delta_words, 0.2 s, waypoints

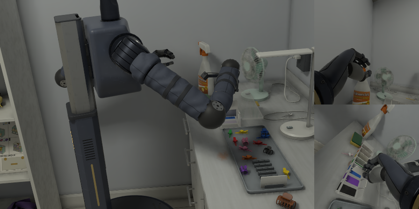R 255 656 1512, 8 100 5, 6 -6 100, 0, tips 15 40 124, 24 54 125, 6 53 125, -10 43 56, -22 42 50. L 28 521 1758, 98 13 -16, -20 86 -48, 15, tips 15 -32 124, 21 -62 125, 4 -62 125, -13 -62 121, -28 -64 109. Base. Camera 753, -3 39 92, 100 8 0

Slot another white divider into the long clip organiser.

R right 0 ccw 2 tipright 1t501511496i499495498m500495497r500500500l500500500 L right 0 open 1t501500500m500500500l500500500 B500500500
